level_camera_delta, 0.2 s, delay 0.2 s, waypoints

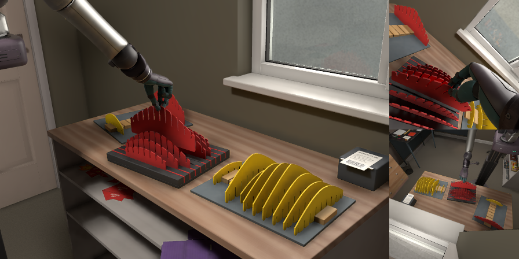R -132 423 1291, 7 99 8, 67 -11 73, 0, tips 15 39 124, 24 52 126, 7 53 125, -10 43 56, -22 42 51. Base. Camera 632, -1 37 93, 100 4 0

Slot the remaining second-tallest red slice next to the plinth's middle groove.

R501542499499501499501t501514495i498492497m499494497r500500500l501499501 B500500500
